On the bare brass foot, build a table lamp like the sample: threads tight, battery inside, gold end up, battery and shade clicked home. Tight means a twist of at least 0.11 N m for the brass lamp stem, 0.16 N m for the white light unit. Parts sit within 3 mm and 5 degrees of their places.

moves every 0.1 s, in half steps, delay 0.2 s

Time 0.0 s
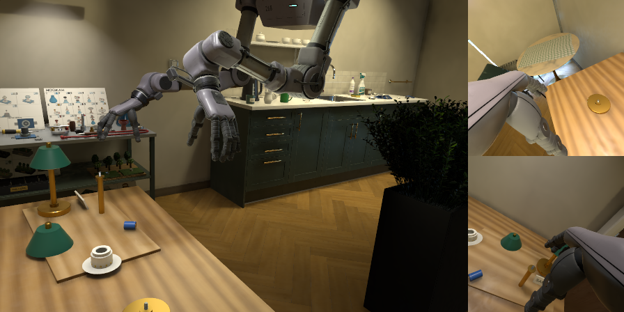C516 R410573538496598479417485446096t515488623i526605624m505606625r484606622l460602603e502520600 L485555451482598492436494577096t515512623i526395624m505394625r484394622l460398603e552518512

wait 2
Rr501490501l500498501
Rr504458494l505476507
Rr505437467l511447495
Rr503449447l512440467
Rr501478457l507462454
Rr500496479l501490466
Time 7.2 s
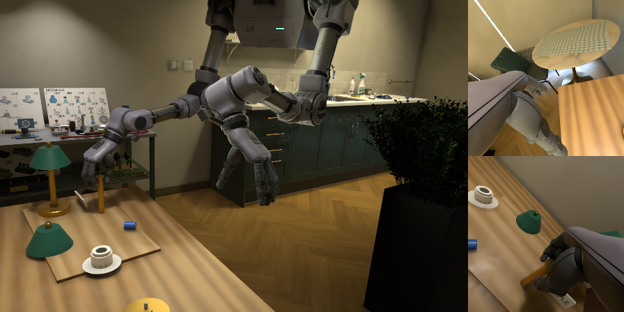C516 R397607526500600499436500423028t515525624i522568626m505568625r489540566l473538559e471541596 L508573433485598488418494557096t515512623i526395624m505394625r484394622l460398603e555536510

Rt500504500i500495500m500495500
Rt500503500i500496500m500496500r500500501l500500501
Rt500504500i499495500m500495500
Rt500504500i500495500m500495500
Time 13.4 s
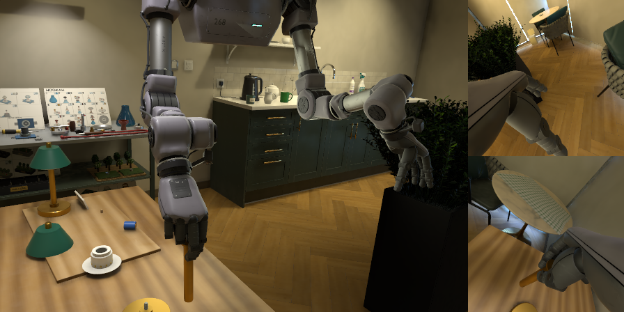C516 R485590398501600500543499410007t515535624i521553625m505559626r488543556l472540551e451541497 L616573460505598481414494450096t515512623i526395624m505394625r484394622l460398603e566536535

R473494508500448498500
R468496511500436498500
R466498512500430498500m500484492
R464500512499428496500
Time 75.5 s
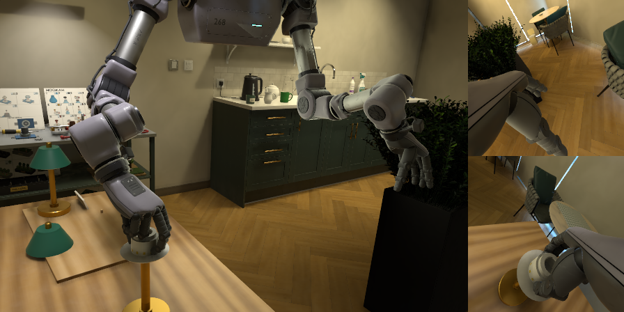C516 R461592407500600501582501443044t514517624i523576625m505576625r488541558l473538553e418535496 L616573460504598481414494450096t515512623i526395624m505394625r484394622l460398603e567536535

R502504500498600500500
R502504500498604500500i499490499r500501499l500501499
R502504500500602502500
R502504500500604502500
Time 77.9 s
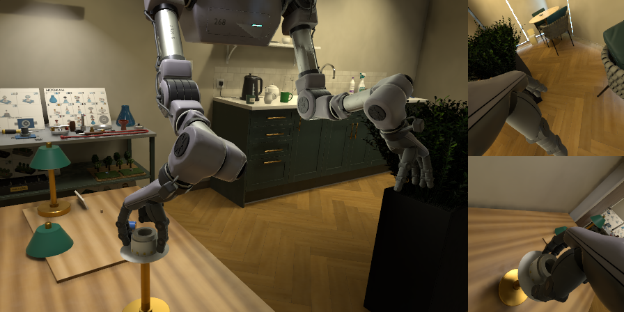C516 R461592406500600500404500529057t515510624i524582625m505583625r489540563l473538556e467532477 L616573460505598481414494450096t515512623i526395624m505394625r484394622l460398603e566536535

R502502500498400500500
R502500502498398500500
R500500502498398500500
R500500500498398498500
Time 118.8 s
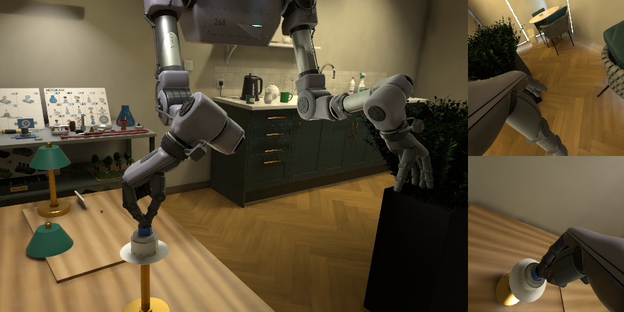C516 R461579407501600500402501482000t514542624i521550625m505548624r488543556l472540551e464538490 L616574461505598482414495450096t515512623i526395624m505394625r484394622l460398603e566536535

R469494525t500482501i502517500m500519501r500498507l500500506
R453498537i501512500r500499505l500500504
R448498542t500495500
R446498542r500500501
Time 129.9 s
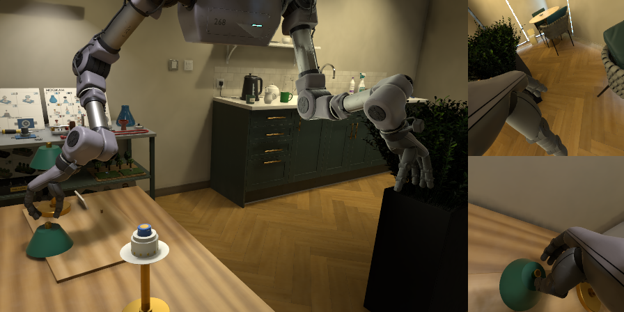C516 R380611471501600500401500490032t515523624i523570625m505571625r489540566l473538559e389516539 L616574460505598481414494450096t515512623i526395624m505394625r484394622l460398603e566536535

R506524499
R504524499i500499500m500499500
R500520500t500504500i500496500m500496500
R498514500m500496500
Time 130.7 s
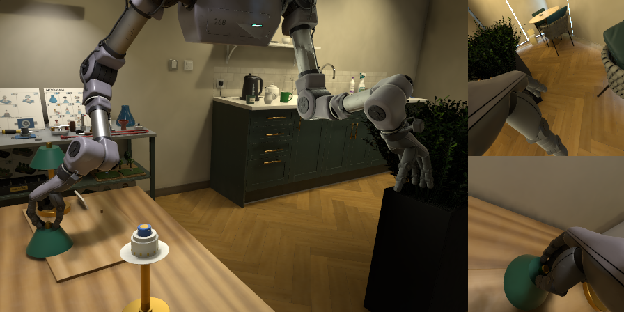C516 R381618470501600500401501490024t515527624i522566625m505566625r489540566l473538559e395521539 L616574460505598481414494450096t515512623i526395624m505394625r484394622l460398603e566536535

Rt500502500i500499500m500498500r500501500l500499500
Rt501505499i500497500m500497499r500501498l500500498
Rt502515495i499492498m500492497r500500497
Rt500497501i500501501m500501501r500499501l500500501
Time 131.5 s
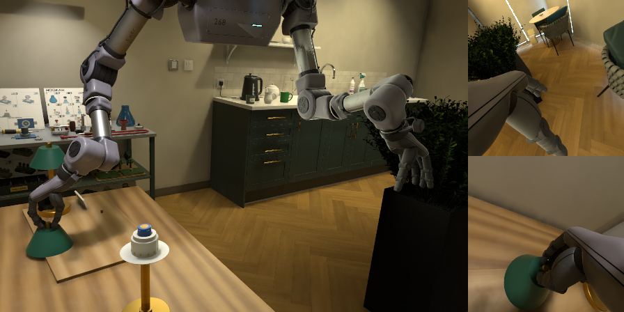C516 R381618470501600500401500490014t515533624i522562625m505563625r489540566l473537559e395521539 L616574460505598481414494450096t515512623i526395624m505394625r484394622l460398603e566536535

R500498500t501513495i500494498m500493497r500500497
R500488500t501513496i500494498m500493497r500500497l500500498
R500476500m500492497l500500498
R498470500t501514495i499493498r500500497l500500498
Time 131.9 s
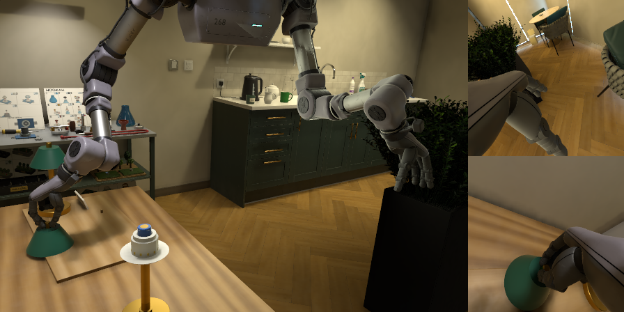C516 R381617470501600500401501490007t515537623i521559624m505561624r489540562l473537556e395521539 L616574460505598481414495450096t515512623i526395624m505394625r484394622l460398603e566536535

R498466498m500491497r500501497l500501498
R500460500t502516494i499492497m500490496l500501498
R500456500r500501498l500501498
R500464500r500501498l500501498
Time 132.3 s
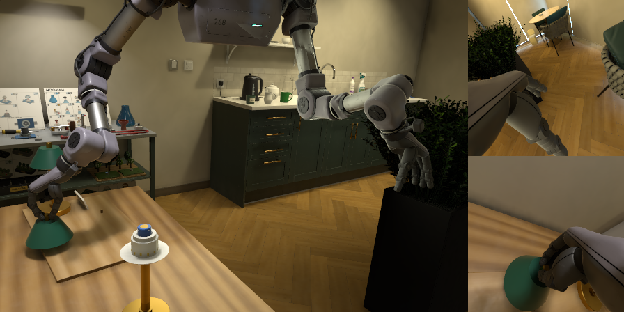C516 R381610470500600499401500490007t515537623i521558624m505560625r488541558l473538553e388516539 L616574460505598481414494450096t515512623i526395624m505394625r484394622l460398603e567536535

R500478500r500501499
R502488500
R500496500i499493498r500502499l500501499
hold
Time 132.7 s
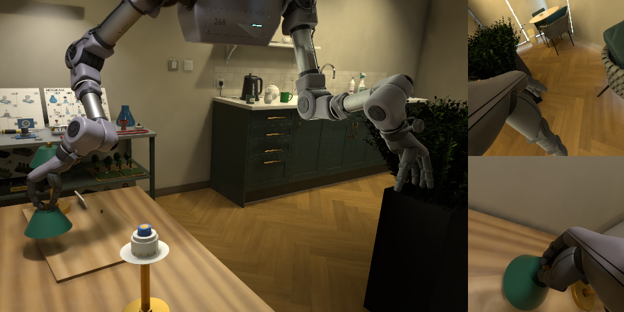C516 R381604470500600499401500490007t515537623i521558624m505560625r488542556l473539551e384511538 L616574460505598481414494450096t515512623i526395624m505394625r484394622l460398603e567536535

hold
R515484486500488500500
R533466474500476500500
R551450460500464500500
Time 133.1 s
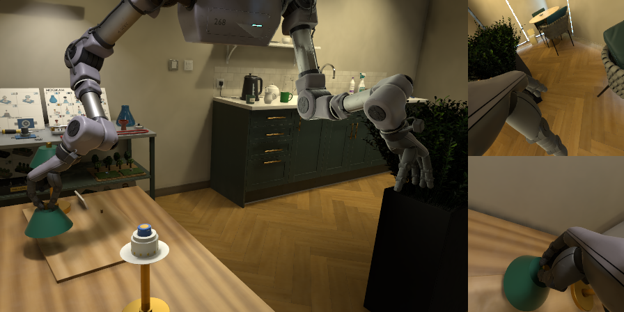C516 R382603469501600500401501487007t515537623i521558625m505560625r488543555l472540551e384511538 L616574461505598482414495450096t515512623i526395624m505394625r484394622l460398603e566536535

R563440452500454500500
R570434446498450500500
R568436446498450500500
R572438444498450500500
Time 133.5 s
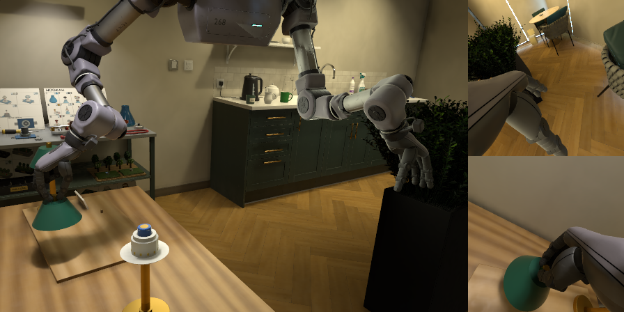C516 R395591459500600499410500457007t515537623i521558625m505560625r488543555l472540551e382509537 L616574460505598481414495450096t515512623i526395624m505394625r484394622l460398603e566536535

R572442444498450500500
R574444445500450500500
R574444443500450500500
R575448441498452500500
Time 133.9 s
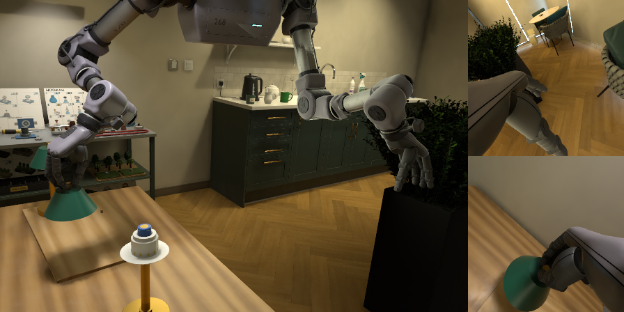C516 R409579449500600499429499429007t515537623i521558625m505560625r488543555l472540551e381509534 L616574460505598482414495450096t515512623i526395624m505394625r484394622l460398603e566536535

R577452440498450500500
R581454440498448500500
R581458438498450500500
R585464437500450500500
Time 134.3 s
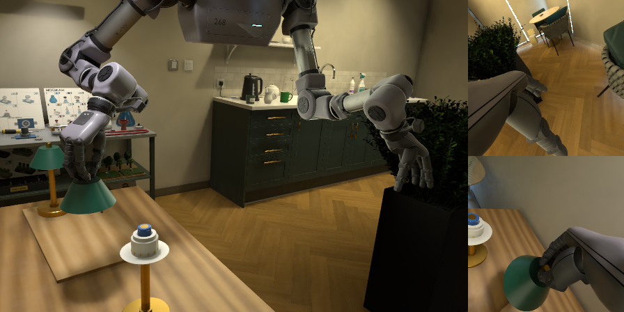C516 R425568436499600498460498408007t515537623i521558625m505560625r488543555l472540551e385515527 L616574461505598482414495449096t515512623i526395624m505394625r484394622l460398603e566536535

R585472437500450500500
R584482435498450500500
R582490435498450500500
R579502440498454502500
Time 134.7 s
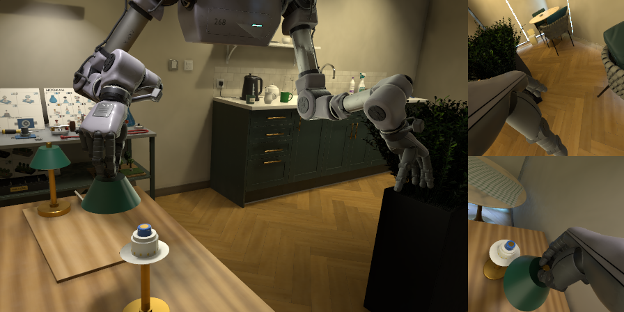C516 R445561420500600498501498400007t515537623i521558625m505560625r488543555l472540551e403531515 L616574460505598481414495449096t515512623i526395624m505394625r484394622l460398603e566536535

R569510448498460502500
R551514462498470500500
R531512475498480500500
R514508489500490500500
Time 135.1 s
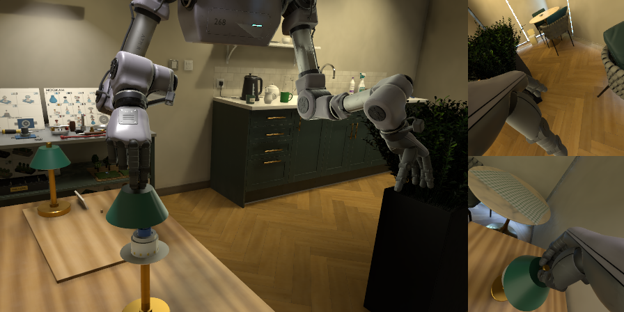C516 R460562409499600497531497405007t515537623i521558625m505560625r488543555l472540551e420538504 L616573460505598481414495449096t515512623i526395624m505394625r484394622l460398603e566536535

R505502497
hold
hold
R498518500498500498500
R496536501
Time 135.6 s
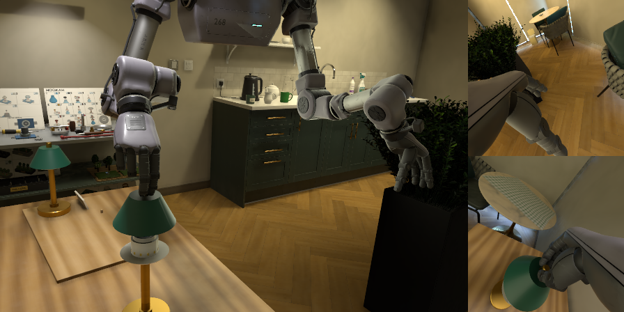C516 R462563407499600497535497406007t515537623i521558625m505560625r488543555l472540551e422538503 L616574460505598481414494450096t515512623i526395624m505394625r484394622l460398603e566536535

R495544503500500498500
R497544503498500498500
R498540502498500498500m500489495
R500536502
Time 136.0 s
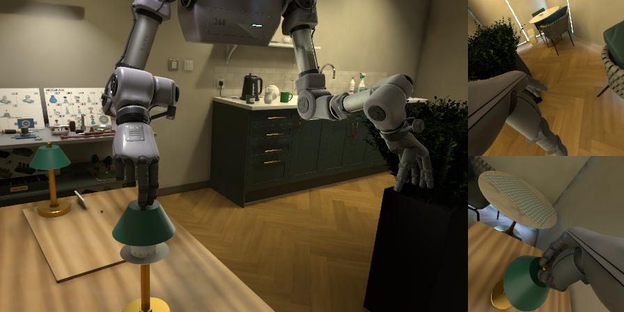C516 R462570408500600496535496406007t515537623i521558625m505560625r488543555l472540551e422539505 L616574460505598482414495450096t515512623i526395624m505394625r484394622l460398603e566536535

R500528500
R500518502
R498514502
R498512502
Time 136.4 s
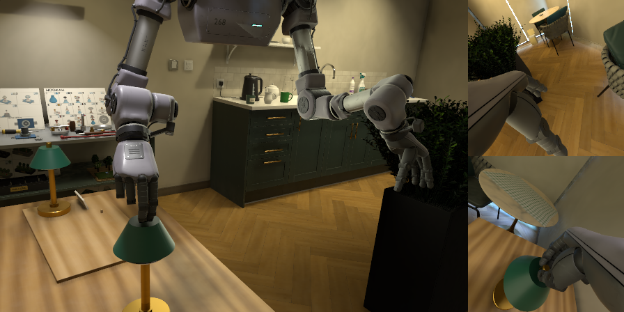C516 R462578408501600495535495407007t515537623i521558625m505560625r488543555l472540551e424540508 L616574460505598482414495449096t515512623i526395624m505394625r484394622l460398603e566536535

R499514504
R499520504
R499526506
R497528507m500491496
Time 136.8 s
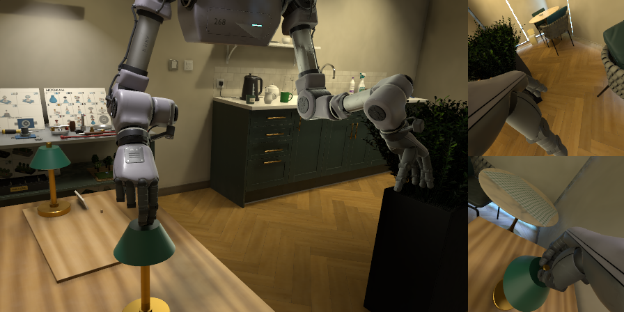C516 R462579408501600495535494407007t515537623i521558625m505560625r488543555l472540551e424540509 L616574460505598481414494450096t515512623i526395624m505394625r484394622l460398603e566536535

R497520507
R499510504
R500500502
R500492500
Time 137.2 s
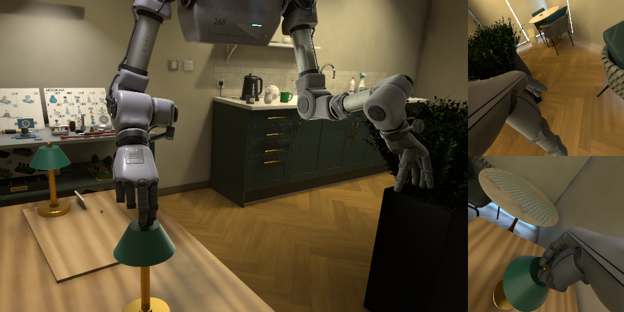C516 R462579408501600495535494407006t515538622i521558625m505560625r488543555l472540551e424540509 L616574460505598481414494450096t515512623i526395624m505394625r484394622l460398603e566536535

R500492498
R500492498
hold
hold
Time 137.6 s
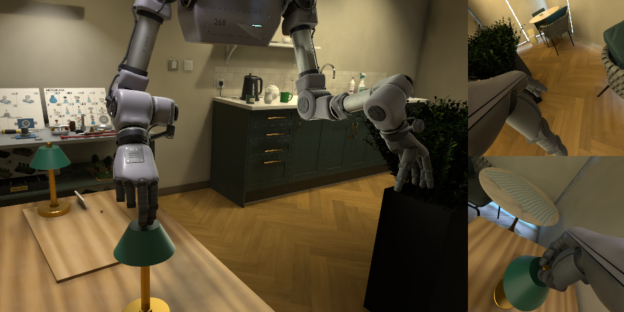C516 R462579408501600496535496407007t515537623i521558625m505561625r488543555l472540551e424540508 L616574461505598482414495449096t515512623i526395624m505394625r484394622l460398603e566536535

R500498498t501512496i500494498m500493497
R500500498t500504499i500498499m500497499
Rt500499500i500501500m500501500
hold
Ri500501500m500501500
R498496500t500500499i500501500m500501500
R500482500t500498500i500503500m500503500
R501468504498504500500m500501500
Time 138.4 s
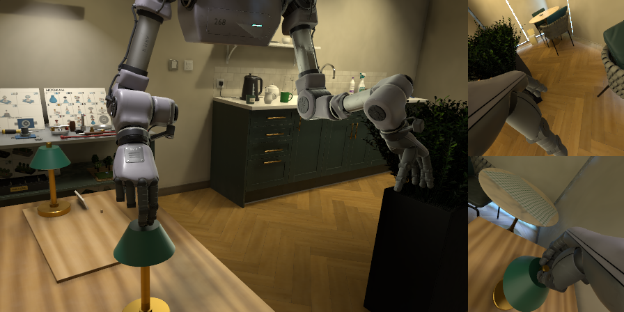C516 R462579408501600495535495407011t515535623i522560625m505562625r488543555l472540551e424540508 L616574460505598481414495450096t515512623i526395624m505394625r484394622l460398603e566536535

R499466516487520505500t500495501i501505500m500504500r500499502l500499502
R499472535472536510500t500491501i501508500m500507500r500499505l500499504
R499476551457542511500t500488501i501511501m500510500r500499505l501498506
R496478558449534509500t500487501i501512501m500511500r500499505l500498505
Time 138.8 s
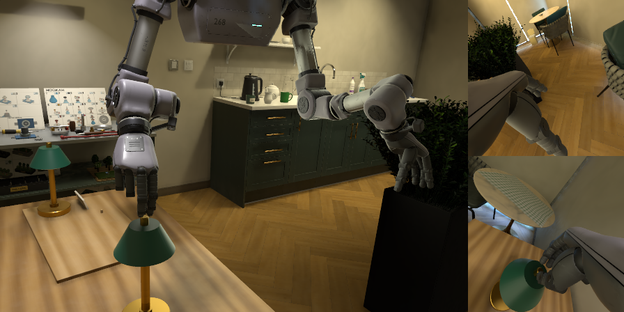C516 R461573409499600491530492405016t515533623i522563625m505565625r488543556l472540551e425540511 L616574460504598481414494450096t515512623i526395624m505394625r484394622l460398603e566536535

R494482559450516507500t500487500i501511500m500511500r500499505l500499504
R494486557456500503500t500487500i501511500m500511500r500499504l500500503
R493490555459490501500t500488500i501511500m500511500r500499503
R493496555469476497500t500490500i501509500m500508500r500499502
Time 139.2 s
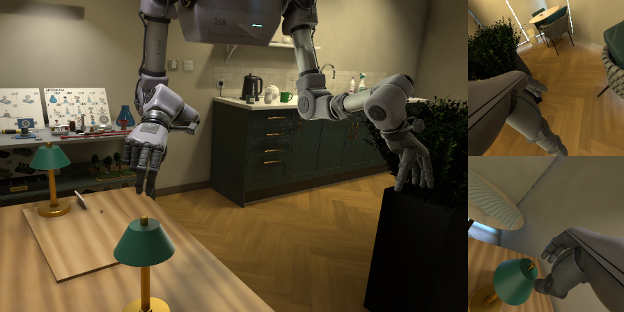C516 R460567419488591460509461408044t515518625i523577626m505578626r488542562l473537557e437541537 L616573460505598482414495449096t515512623i526395624m505394625r484394622l460398603e567536535

R494502557481464496500
R494506548489462496500
R496510538497466497500
R497510525503476497500
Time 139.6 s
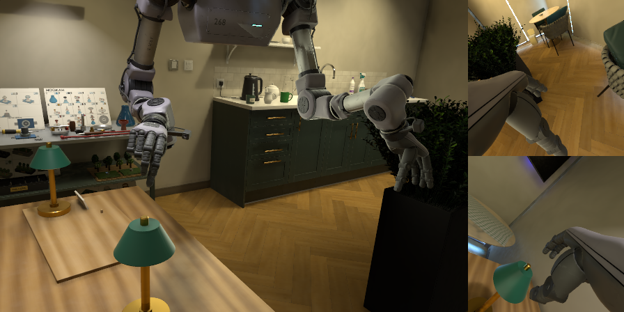C516 R459565430496579439520441422068t515505624i524589626m505589626r489540566l473538559e418532548 L616574461504598482414494450096t515512623i526395624m505394625r484394622l460398603e567536535

hold
R501502504502496500500
hold
hold
